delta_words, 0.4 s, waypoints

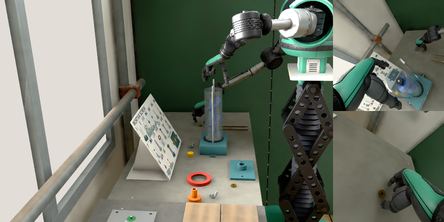R 159 764 2069, 0 100 0, -87 0 48, 26, tips 15 18 124, 15 75 125, 6 43 74, -10 40 66, -21 39 59. L 211 443 1740, -1 100 0, 78 1 -62, 96, tips 16 11 123, 24 -104 125, 6 -105 125, -10 -40 65, -22 -39 58. Base. Camera 795, -2 32 95, 100 5 0

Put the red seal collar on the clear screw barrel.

R right 0t500500500i500500500m500500500r500500500l499500500 L right 3 up 3 near 1 tipaway 0 close 1t500500500i500500500m500500501r500500501l500500502 B500500500
